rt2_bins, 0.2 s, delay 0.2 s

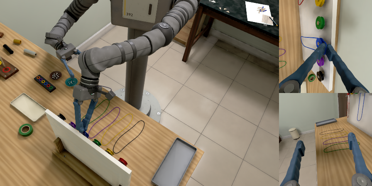R 407 -222 170, 53 83 -14, 84 -54 -1, 124. L 800 -80 304, 61 -4 -79, 69 -47 56, 0. Camera 1189 148 1093, -60 -5 -80, -18 98 8

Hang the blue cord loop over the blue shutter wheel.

0 128 128 128 128 128 128 0 127 126 127 128 128 128 254
